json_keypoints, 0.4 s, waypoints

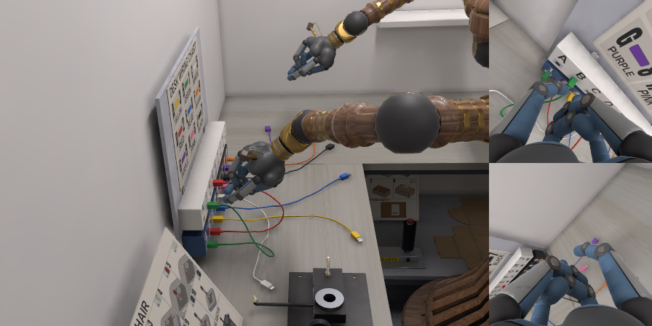R 702 -466 245, 78 5 -63, -63 -4 -78, 0, tips 0 27 137, 22 0 179, 0 -26 93, -23 1 179. L 803 228 173, 73 7 -67, 67 6 74, 0, tips 0 -27 137, 18 -1 178, 0 26 94, -18 0 179. Base. Camera 508 1443 962, 17 -86 -49, -98 -17 -6
{"right": {"points": [608.4, -471.9, 319.8, 708.0, -465.9, 252.3, 695.5, -466.6, 236.8], "thumb": [0.0, 26.9, 136.6], "index": [22.1, 0.3, 178.9], "middle": [0.0, -26.2, 93.2], "ring": [-22.7, 0.5, 178.9]}, "left": {"points": [714.6, 219.5, 254.2, 809.5, 229.0, 180.6, 796.0, 227.9, 165.9], "thumb": [0.0, -26.8, 136.7], "index": [17.6, -0.5, 178.3], "middle": [0.0, 25.7, 93.8], "ring": [-17.7, 0.1, 179.0]}, "base": [0.0, 0.0, 0.000]}

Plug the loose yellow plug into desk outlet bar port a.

{"right": {"points": [608.0, -471.5, 319.4, 707.7, -466.5, 252.1, 695.2, -467.0, 236.5], "thumb": [0.0, 34.6, 120.7], "index": [21.7, -0.2, 178.2], "middle": [0.0, -25.0, 110.1], "ring": [-23.3, 1.3, 179.2]}, "left": {"points": [648.7, 191.3, 274.1, 740.2, 218.5, 200.6, 727.2, 214.8, 185.9], "thumb": [0.0, -33.9, 121.7], "index": [17.3, -0.2, 178.1], "middle": [0.0, 24.5, 108.6], "ring": [-17.6, 0.2, 179.0]}, "base": [0.2, 0.1, 0.000]}
